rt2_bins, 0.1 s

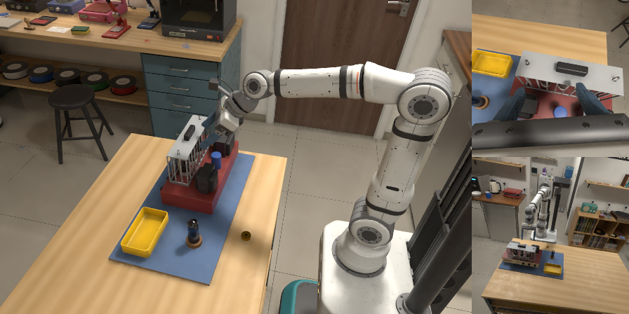R 559 -67 1076, 65 7 -76, 20 -98 9, 80. Base. Camera 315 731 1698, 14 -75 -65, -98 -21 2

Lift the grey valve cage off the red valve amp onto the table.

0 134 122 132 134 123 116 70 128 128 128
